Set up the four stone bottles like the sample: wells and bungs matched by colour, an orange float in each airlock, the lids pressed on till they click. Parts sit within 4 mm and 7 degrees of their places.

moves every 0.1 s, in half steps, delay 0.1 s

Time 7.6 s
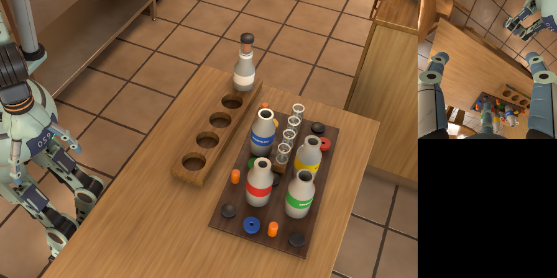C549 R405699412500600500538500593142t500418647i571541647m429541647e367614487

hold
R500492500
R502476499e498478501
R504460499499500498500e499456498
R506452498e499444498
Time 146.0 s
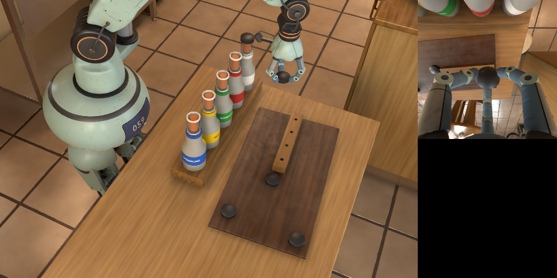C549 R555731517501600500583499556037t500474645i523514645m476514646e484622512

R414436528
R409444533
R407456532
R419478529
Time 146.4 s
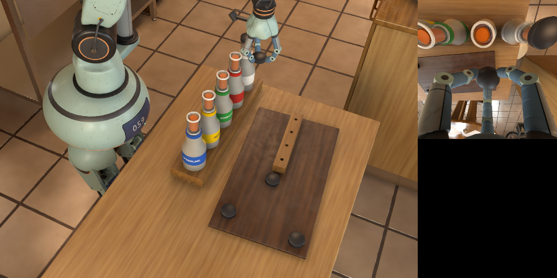C549 R536718524501600500583499556037t500474645i523514645m476514646e465609513

R437496521
R468502512
R491502504
hold
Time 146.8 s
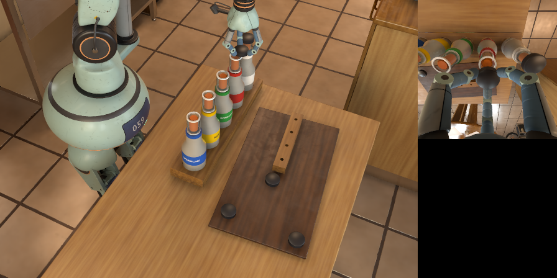C549 R525716527501600500583499556037t500474645i523514645m476514646e454604513

R500500500
R496500502
R485510506
R476520510
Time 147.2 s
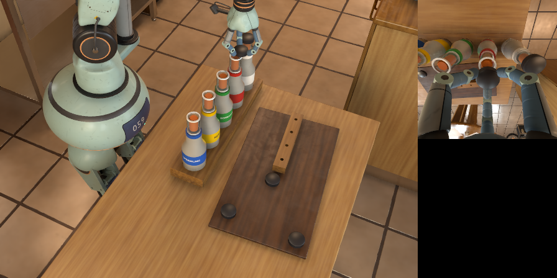C549 R524717528500600500583500556037t500474645i523514645m476514646e454604513

R480520509
R493514503
R500514500
R502514499
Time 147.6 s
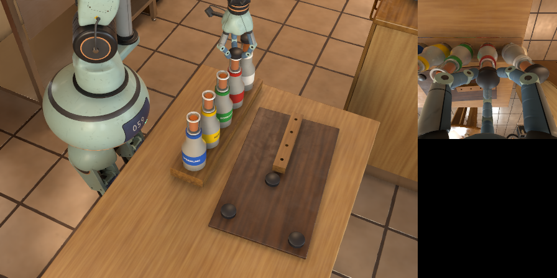C549 R521720529500600500583500556037t500474645i523514645m476514646e454604514

R500516500
R498518501
R498518501
R500522500
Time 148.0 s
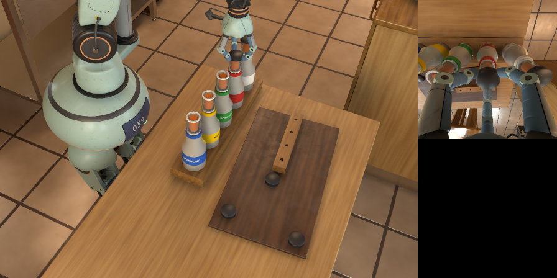C549 R521723529501600500583499556037t500475645i523514645m476514645e456604514

R500522500
R500518500
R500508500
R500498500
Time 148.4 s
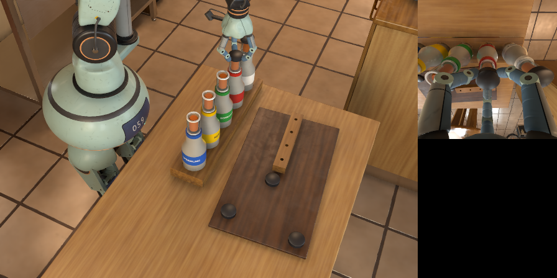C549 R521723529501600500583499556037t500475645i523514645m476514645e456604514

R500492500
R500486500
R500488500
R500494500
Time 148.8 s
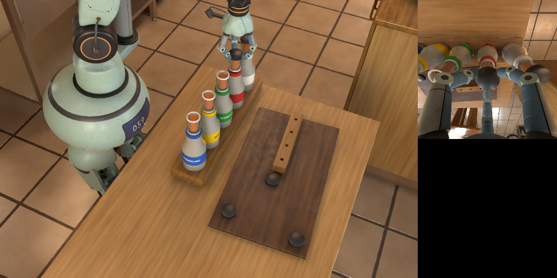C549 R521721529500600500583500556037t500474645i523514645m476514645e455604514

hold
hold
R500508500
R500516500
R500512500
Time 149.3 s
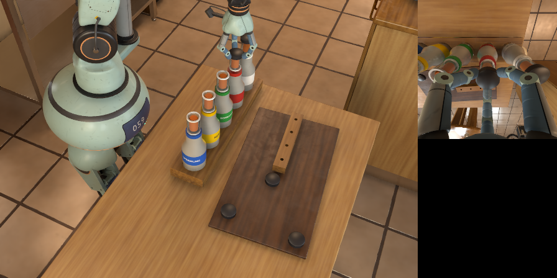C549 R521721529500600500583500556037t500474645i523514645m476514645e455604514

hold
hold
R500500500t500521490i472484484m528484484
R500498500t500507497i490494496m510494496
R500496500t500499500i501500500m499500500
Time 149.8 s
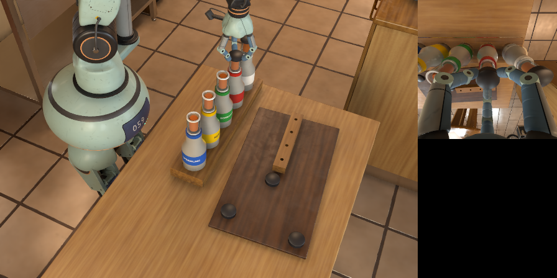C549 R521722529500600500583500556037t500474645i524514645m476514645e456604514

R500494500t500497500i502502500m498501500
R499476498t500496500i504502500m496502500
R501456493t500493500i506504500m494503500
R510446467t500493501m494503501
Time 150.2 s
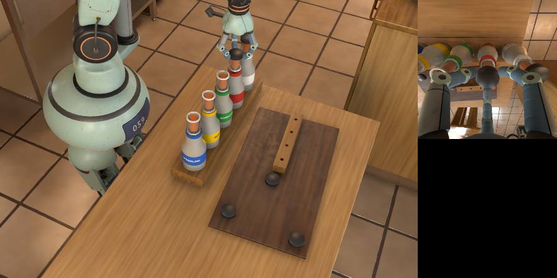C549 R521719529500600500583500556045t500470645i527515646m473515646e454604514

R518450440i504502501m496502501
R527474416
R532500403
R534518396
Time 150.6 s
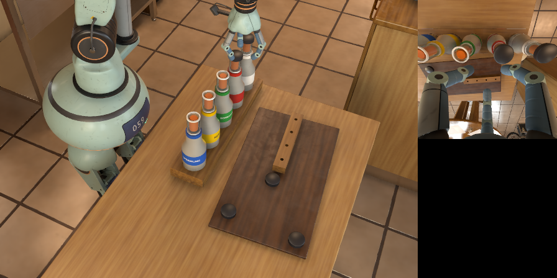C549 R526711515500600501583499556056t500464646i532518647m468518647e451602510

R532528397
R531536400
R531540401
R533544401
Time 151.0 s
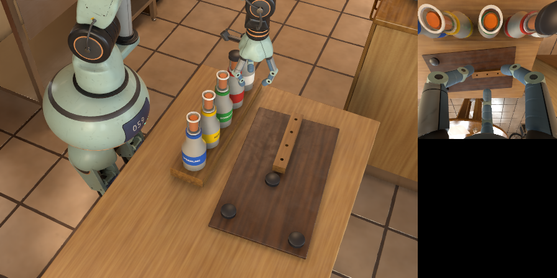C549 R533717493500600501583500556056t500464646i532518647m468518647e459606504

R531546401
R530546404
R530548404
R531550406
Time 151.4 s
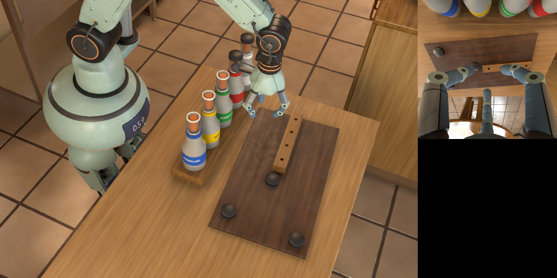C549 R539726471500600501583500556056t500464646i532518647m468518647e470613495

R530552404
R530552404
R529550407
R529552407
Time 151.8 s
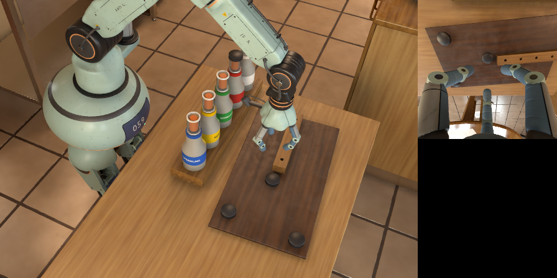C549 R546737451500600501583500556056t500464646i532518647m468518647e480624484

R530552409
R531552406
R532552408
R530556409
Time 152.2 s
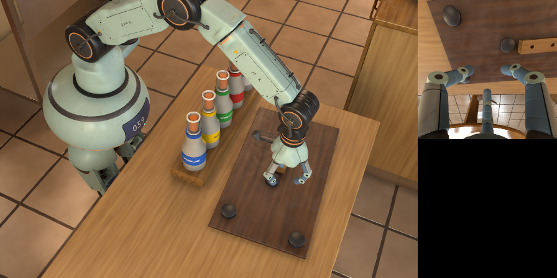C549 R552748430500600501583500556056t500464646i532518647m468518647e488639472

R530556409
R529556411
R529558416
R523552433
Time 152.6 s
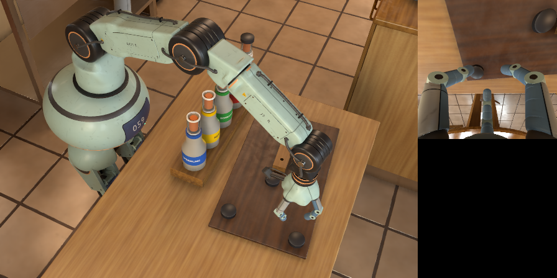C549 R558760411500600501583500556056t500464646i532518647m468518647e494660460

R515544454
R508524477
hold
hold
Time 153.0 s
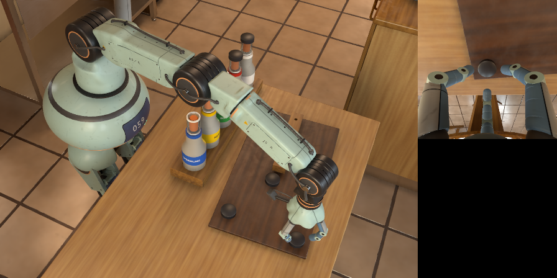C549 R561767402500600501583500556056t500464646i532518647m468518647e495680454

R501502502
hold
hold
R502520499
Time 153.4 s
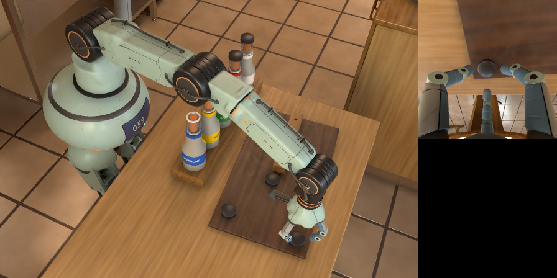C549 R561768402500600500583500556056t500464646i532518647m468518647e495680454

R502540499
R502546499
R501536497
R500524500
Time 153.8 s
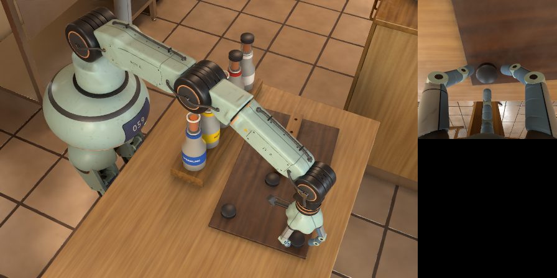C549 R561775402500600500583500556056t500464646i532518647m468518647e496686454

R500514500
R500508500
hold
hold
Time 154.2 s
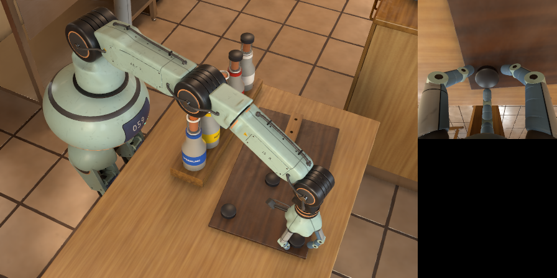C549 R561778402500600500583500556056t500464646i532518647m468518647e496689454

Rt500505500i495497500m506497500
R500500500t500511500i489494500m511494500
Rt500511500m511494500
Rt500505501i495498500m504498500
Rt500508497i488494495m512493495
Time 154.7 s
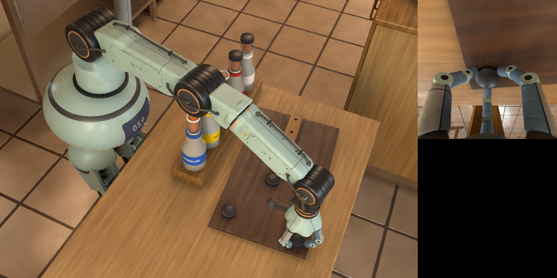C549 R561778402500600500583500556041t500472647i525514647m475514648e496689454

Rt500520491i474485485m526485485
Rt500530483i463478473m537479473
Rm537479473
Ri464479475m536480475
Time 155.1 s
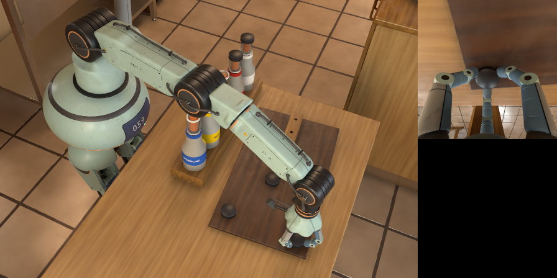C549 R561778402500600500583500556037t500474646i524514646m477513646e496689454

hold
hold
hold
R498496501
R493482505
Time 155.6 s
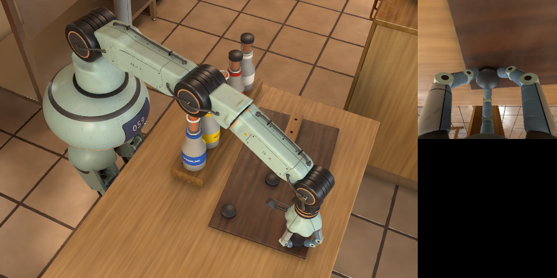C549 R561778402500600500583500556037t500474645i524515646m477513646e496689454

R486464513
R471446528i465477475
R453436542
R443430551
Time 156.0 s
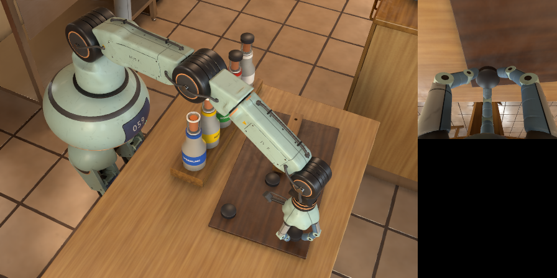C549 R558771405500600500583500556037t500474645i524514646m477513646e495674455

R441432554
R439434555
R439434555
R439434555
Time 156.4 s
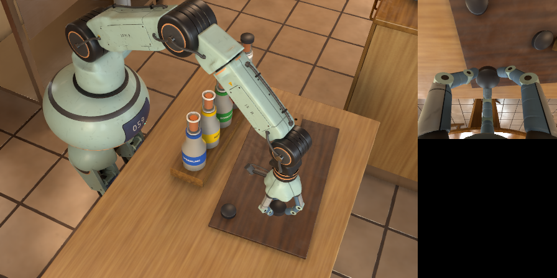C549 R545756416501600500583499556037t500474646i524514646m477513646e487646462

R441434554
R441436554
R440438557
R438440557
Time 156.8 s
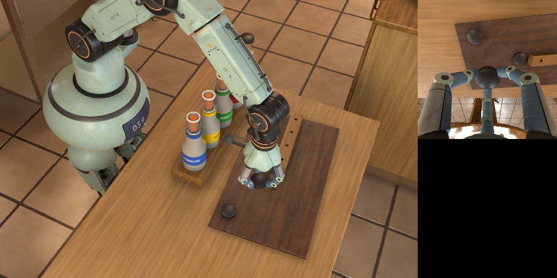C549 R532742428501600500583499556037t500474646i524514646m477513646e476627471

R438438557
R436442558
R434446559
R433450562
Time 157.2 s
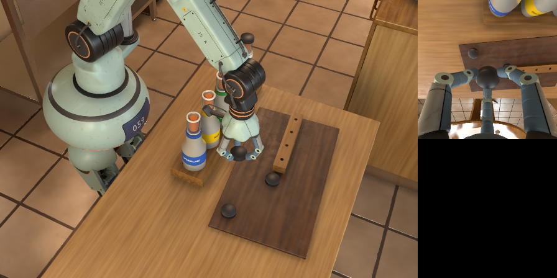C549 R518729441501600500583499556037t500474646i524514646m477513646e463612483

R433454562
R429462563
R431470562
R442480553
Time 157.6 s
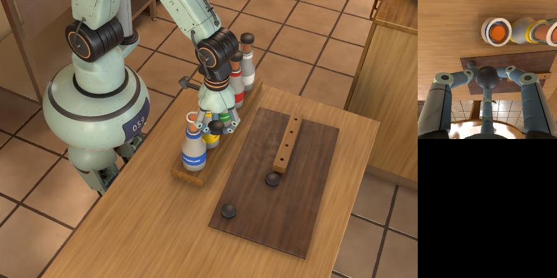C549 R503719454501600500583499556037t500474646i524514646m477513646e447603495

R458490538
R478498520
hold
R502500499501500502500
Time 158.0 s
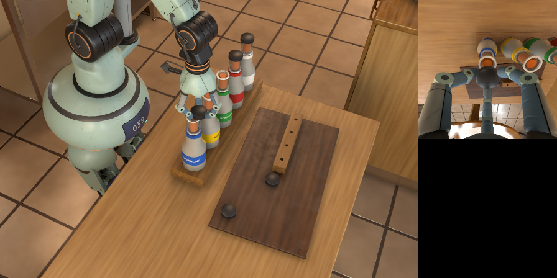C549 R494716463501600500583499556037t500474646i524514646m477513646e437600502

hold
R498502501
R487510506
R475520508
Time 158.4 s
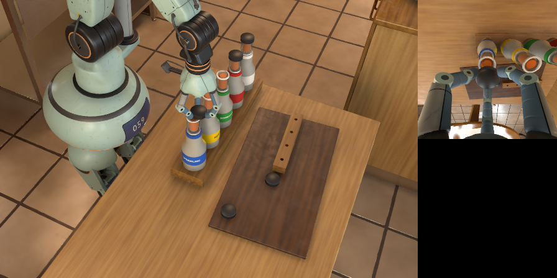C549 R494716463500600500583500556037t500474646i524514646m477513646e438600502

R481520506
R494516502
R500512500
R500514500
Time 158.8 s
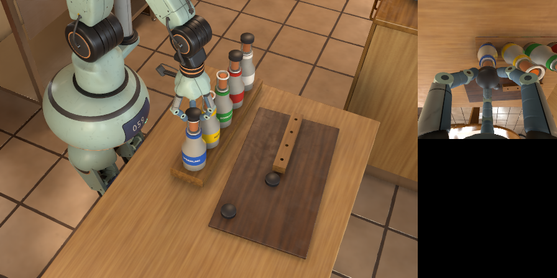C549 R490720464500600500583500556037t500474646i524514646m477513646e437600502

R500516500
R500518500
R500520500i465477475m535480477
R500520500
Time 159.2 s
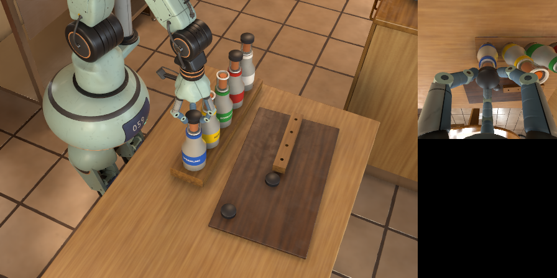C549 R490722464500600500583500556037t500474645i524514646m477513645e439600501

R500520500i464479475m535479475
R500518500
R500508500
R500498500
R500490500
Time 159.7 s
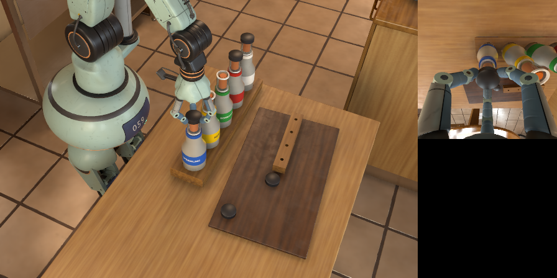C549 R490723464500600500583500556037t500474645i524514645m478513645e439600501

R500486500
R500488500
hold
hold
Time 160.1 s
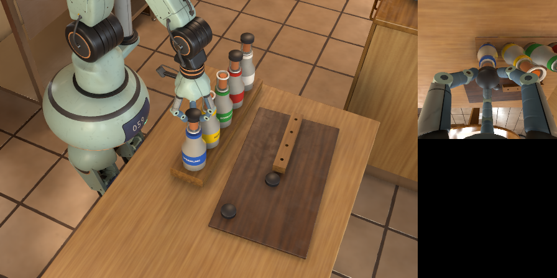C549 R490721464500600500583500556037t500474645i524514645m477513645e438600502

hold
R500508500
R500516500
R500512500
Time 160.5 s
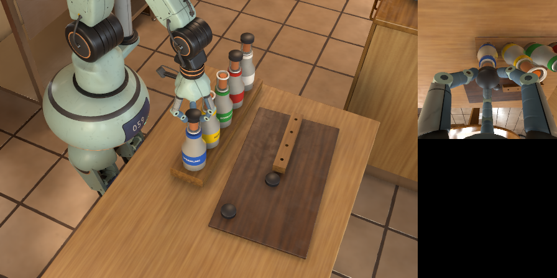C549 R490722464500600500583500556037t500474645i524514645m477513645e438600502

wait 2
R500500500t500522490i472483484m528484484
R500498500t500508497i490494496m510494496
Rt500499500i501500500m499500500
R500494500t500497500i502501500m498501500
R500476500t500495500i504502500m496502500
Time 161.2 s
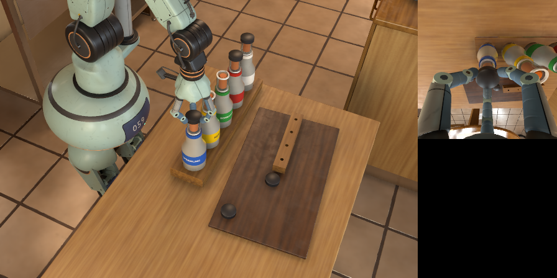C549 R490722464500600500583500556040t500473645i525515646m476514646e439600501

R502458495t500492500i506503500m493504500
R513452479t500493501
R527460458t500496501
R542488436
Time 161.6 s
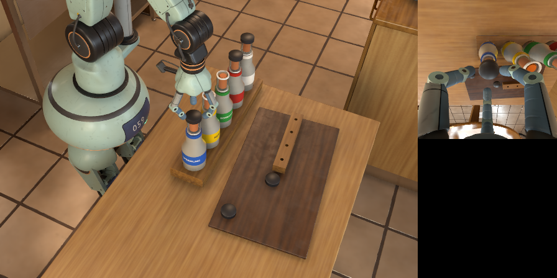C549 R491715462500600500583500556053t500465646i530518646m470517646e435599503

R551518421
R552542419
R548554420
R545564428
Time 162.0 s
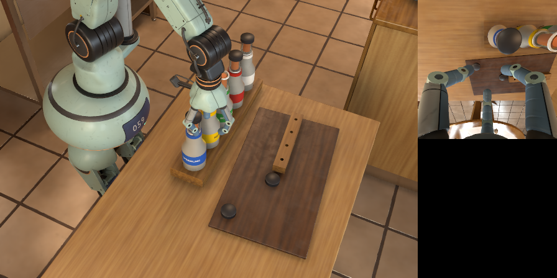C549 R501717447500600501583500556057t500464646i532518646m468518646e448603492

R541574434
R538584442
R531590452
R525596463
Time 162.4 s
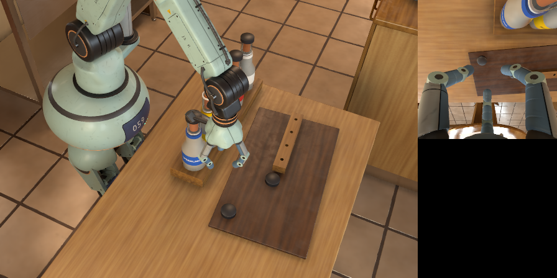C549 R510732432499600501583500556057t500464646i532518646m468518646e462614478

R518600471
R513604479
R510602487
R504584494
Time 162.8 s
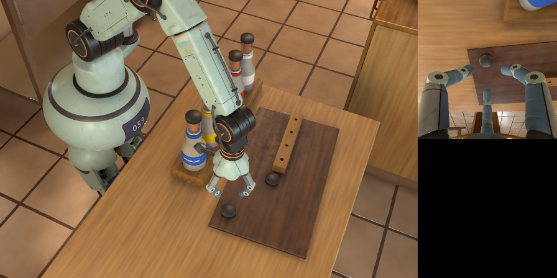C549 R515754425500600501583500556057t500464646i532518646m468518646e473627466

R501562497
R500532500
hold
hold
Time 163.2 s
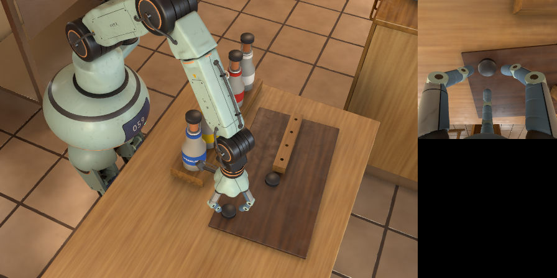C549 R515768424500600501583500556057t500464646i532518646m468518646e478635461

hold
R500520500
R500540500
R500544500
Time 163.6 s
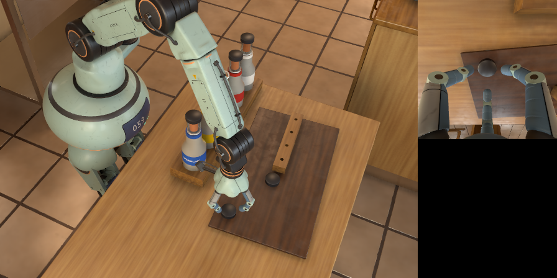C549 R515769424500600500583500556057t500464646i532518646m468518646e478636461

R500536500
R500526500
R500514500
R500506500
